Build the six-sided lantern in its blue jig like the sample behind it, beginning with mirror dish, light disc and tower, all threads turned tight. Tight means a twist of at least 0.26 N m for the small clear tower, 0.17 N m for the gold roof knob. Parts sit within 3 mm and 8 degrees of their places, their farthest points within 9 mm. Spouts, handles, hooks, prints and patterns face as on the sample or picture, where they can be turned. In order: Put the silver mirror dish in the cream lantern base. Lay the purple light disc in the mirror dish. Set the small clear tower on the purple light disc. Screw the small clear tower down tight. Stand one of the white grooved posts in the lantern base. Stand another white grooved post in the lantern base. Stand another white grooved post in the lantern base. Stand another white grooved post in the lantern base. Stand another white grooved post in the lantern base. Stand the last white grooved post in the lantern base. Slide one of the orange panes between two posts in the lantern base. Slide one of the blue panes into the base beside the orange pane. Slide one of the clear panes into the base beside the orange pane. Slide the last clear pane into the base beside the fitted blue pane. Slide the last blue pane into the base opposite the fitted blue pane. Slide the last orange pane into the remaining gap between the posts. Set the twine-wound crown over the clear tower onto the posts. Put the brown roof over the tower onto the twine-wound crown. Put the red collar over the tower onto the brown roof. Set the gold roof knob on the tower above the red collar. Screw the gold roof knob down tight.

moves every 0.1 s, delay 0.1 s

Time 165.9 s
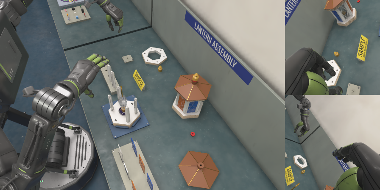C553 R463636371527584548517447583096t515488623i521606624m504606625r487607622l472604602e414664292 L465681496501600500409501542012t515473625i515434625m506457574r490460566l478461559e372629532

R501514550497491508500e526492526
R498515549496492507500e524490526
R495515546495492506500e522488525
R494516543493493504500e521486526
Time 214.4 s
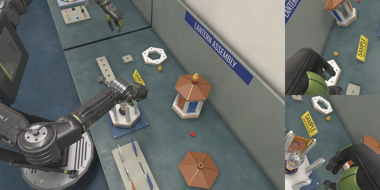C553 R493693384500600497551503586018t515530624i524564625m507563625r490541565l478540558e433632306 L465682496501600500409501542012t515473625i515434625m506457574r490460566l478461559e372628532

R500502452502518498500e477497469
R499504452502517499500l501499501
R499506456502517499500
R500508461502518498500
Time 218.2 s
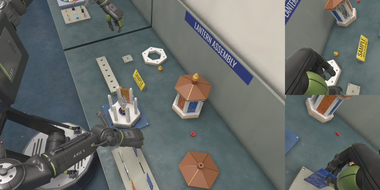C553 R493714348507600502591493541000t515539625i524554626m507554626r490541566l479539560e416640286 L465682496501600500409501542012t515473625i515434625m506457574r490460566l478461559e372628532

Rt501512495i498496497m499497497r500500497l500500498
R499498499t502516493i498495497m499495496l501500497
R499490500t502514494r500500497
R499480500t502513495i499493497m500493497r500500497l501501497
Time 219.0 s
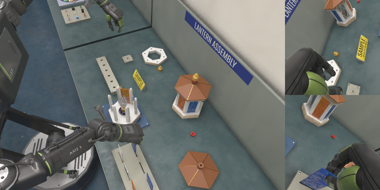C553 R493703348507600502592493538000t515541624i524554625m507554625r490540560l479540555e415636284 L465682496501600500409501542012t515473625i515434625m506457574r490460566l478461559e372628532

R495447505500516500500r500501498l500501498e502480502
R490449512500517501500e505480505
R482457521500517501500e512481513
R474465529500517501500r499501499l500501499e516482518
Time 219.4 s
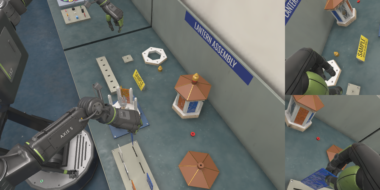C553 R491681350507600501599493515000t515541624i524554625m507554625r491541558l479540552e415628285 L465681496501600500409501542012t515473625i515434625m506457574r490460566l478461559e372628532

R470474536500517500500e522483525
R468483541499516501500e527482533
R470486545500515501500r500501499
R474487547500515501500
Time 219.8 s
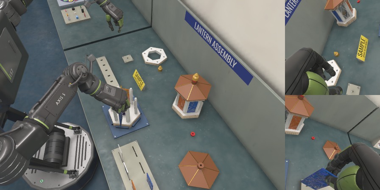C553 R478669365507600499599493490000t515541624i524554625m507554625r490542557l478541551e424620295 L465681496501600500409501542012t515473625i515434625m506457574r490460566l478461559e372628532

R479487549500515501500
R484488551500516501500e525484564
R489489552500516501500e517478568
R492492550500516501500e508474568
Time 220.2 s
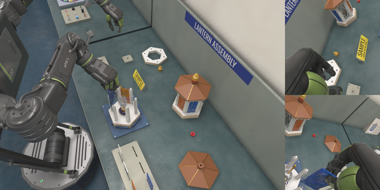C553 R469664387505600498594495467000t515541624i524554625m507554625r490543556l478541551e436613319 L465682496500600500409501542012t515473625i515434625m506457574r490460566l478461559e372629532

R493503543500516500500e502481563
R495515534501516500500e502498552
R497521519501512500500
R499520505501506500500
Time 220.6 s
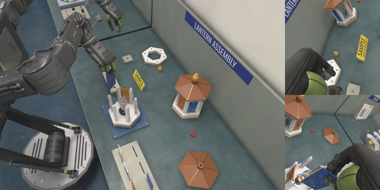C553 R467665407504600497583495445000t515541624i524554625m507554625r490543556l478541551e439606346 L465682496501600499409501542012t515473625i515434625m506457574r490460566l478461559e372629532

R500512499
hold
R498499499500500500500
hold
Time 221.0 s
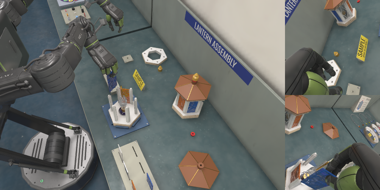C553 R467671409503600498580496440000t515541624i524554625m507554625r490543556l478541551e440610349 L465682496501600500409501542012t515473625i515434625m506457574r490460566l478461559e372629532

hold
R499501499498500499500
R499504499497501499500
R498505500497502499500
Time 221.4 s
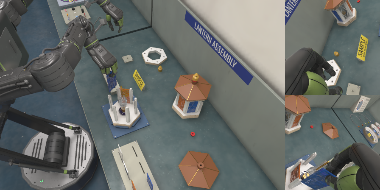C553 R467672409504600496580495440000t515541624i524554625m507554625r490543556l478541551e440610350 L465682496501600499409501542012t515473625i515434625m506457574r490460566l478461559e372629532

R498504500497501498500
hold
hold
R498499498500501500500
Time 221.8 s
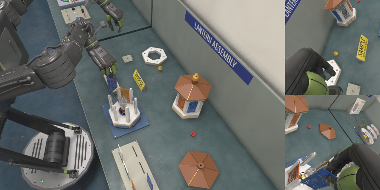C553 R466674409506600492579491439000t515541624i524554625m507554625r490543556l478541551e440610353 L465682496501600499409501542012t515473625i515434625m506457574r490460566l478461559e372629532

hold
R499499499i499494498m499492496
hold
R499502498
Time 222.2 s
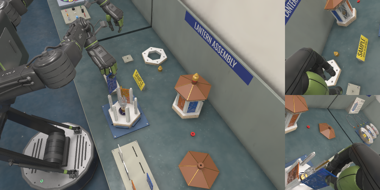C553 R466674409506600492578491438000t515541624i524554625m507554625r490543556l478541551e440610353 L465682496501600500409501542012t515473625i515434625m506457574r490460566l478461559e372629532

R499506497
R499507497
R499505498
R499502499
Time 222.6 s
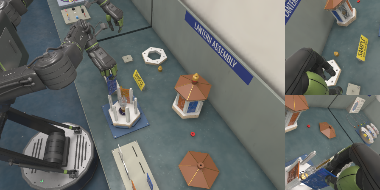C553 R466676408505600492578491438000t515541624i524554625m507554625r490543556l478541551e441612353 L465682496501600500409501542012t515473625i515434625m506457574r490460566l478461559e372629532

hold
hold
R499499499
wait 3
R499499498
hold
hold
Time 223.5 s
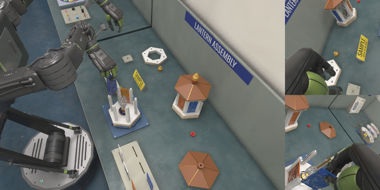C553 R466677408506600492578491438000t515541624i524554625m507554625r490543556l478541551e441612353 L465682496501600500409501542012t515473625i515434625m506457574r490460566l478461559e372629532

hold
R499509499
R499520499
R499528499e503514506
R500532499
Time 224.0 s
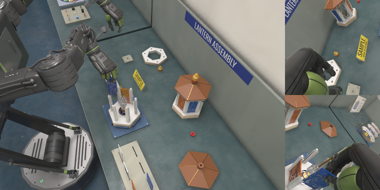C553 R466681408505600492578491438000t515541624i524554625m507554625r490543556l478541551e441615354 L465682496501600500409501542012t515473625i515434625m506457574r490460566l478461559e372629532

R499536499
R499536499
R499531499
R499525499
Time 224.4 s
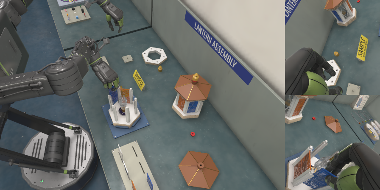C553 R466697409505600492578491438000t515541624i524554625m507554625r490543556l478541551e443624356 L465682496501600500409501542012t515473625i515434625m506457574r490460566l478461559e372628532

R499517499e500510505
R499510499e500505503
R499504499e500503502
Re500501501
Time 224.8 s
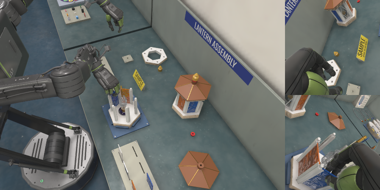C553 R466706409505600492578491438000t515541624i524554625m507554625r490543556l478541551e443629358 L465682496501600499409501542012t515473625i515434625m506457574r490460566l478461559e372628532

hold
hold
hold
hold
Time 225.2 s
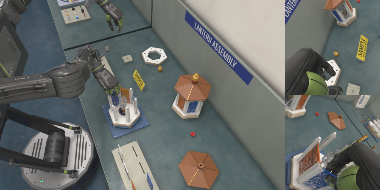C553 R467706409506600492578491438000t515541624i524554625m507554625r490543556l478541551e443629358 L465682496501600500409501542012t515473625i515434625m506457574r490460566l478461559e372627532

Rt501506498i499497499m499496498
R499499499500499500500t499500500i500499500m500499500
Rt500498500i500502500m500502500
R499498499t500496500i500504500m500504500
R499491499t500492500i500509500m500509500r500499502l500499502
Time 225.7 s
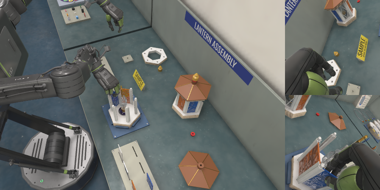C553 R466706409506600492579491439002t515538624i524555625m507555625r490543556l478541551e443629358 L465682496501600500409501542012t515473625i515434625m506457574r490460566l478461559e372627532

R499480498t500492500i500508500r500499504l500499504
R496470496500495500500t500495500l500499503
R491466491500489500500m499501500r500499506l501499505
R486475477501485500500i499500500m499500500e499476467
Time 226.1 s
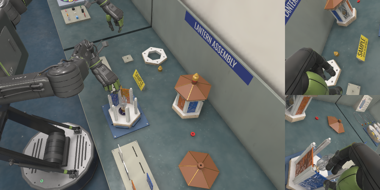C553 R465696408506600492582491443018t515531624i524563625m507563625r490541560l478540555e443624355 L465682496501600499409501542012t515473625i515434625m506457574r490460566l478461559e372627532

R484488462501484501500r500499505l501499504e498482453
R494497452500484501500r500500502l500500502e495488444
R507500448500484500500r500500501l500500501e490492437
R514502448501484500500e483495435
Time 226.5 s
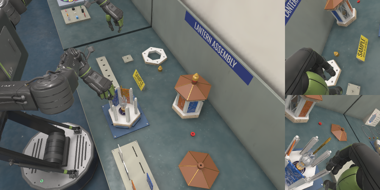C553 R462692391508600495593491465018t515530624i523563625m506563625r490540565l479539559e442616335 L465681496501600499409501542012t515473625i515434625m506457574r490460566l478461559e372627532

R516502448501485501500e477498436
R517501448500486501500e471500437
R517501448500485500500e465510438
R517502448501485500500e459519439
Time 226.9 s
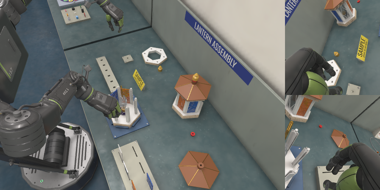C553 R470693368508600497599492487018t515530624i523563625m506563625r490540565l479539559e431614307 L465682496501600499409501542012t515473625i515434625m506457574r490460566l478461559e372627532

R518502448501485500500e456522446
R518502447500485500500e455519455
R518502447500485500500e457518464
R517503449500485500500
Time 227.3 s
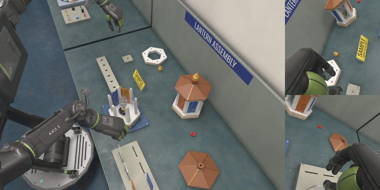C553 R478694345508600499599493510018t515530624i523563625m506563625r490540565l479539559e412623283 L465682496501600500409501542012t515473625i515434625m506457574r490460566l478461559e372627532

R517507450500484500500
R515516457500483500500e483510490
R512525465500483500500
R507526480500488499500
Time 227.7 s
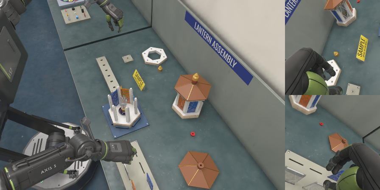C553 R485700325506600501594494534018t515530624i523563625m506563625r490540565l479539559e399628275 L465682496501600500409501542012t515473625i515434625m506457574r490460566l478461559e372627532

R502521493500494499500
R499512499
hold
hold
